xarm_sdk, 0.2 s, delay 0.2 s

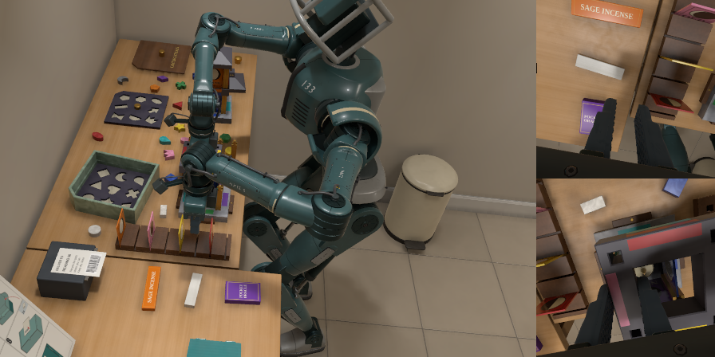R 399 104 164, 0 0 -100, -17 -98 0, 25. L 423 348 197, 0 -1 -100, -18 -98 1, 21. Base. Camera 509 1291 1223, -19 -72 -67, -98 15 12
right.set_servo_cartesian([399.1, 103.6, 163.6, -179.9, -0.2, -10.1])
right.set_gripper_position(195)
left.set_servo_cartesian([423.2, 348.4, 197.3, 179.7, -0.2, -10.2])
left.set_gripper_position(160)
base.move(0.0, 0.0, 0.0)

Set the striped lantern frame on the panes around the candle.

right.set_servo_cartesian([381.5, 122.8, 149.8, -179.9, -0.1, -10.1])
right.set_gripper_position(0)
left.set_servo_cartesian([423.2, 348.2, 197.5, 179.7, -0.2, -10.2])
base.move(-0.2, -0.1, 0.0)
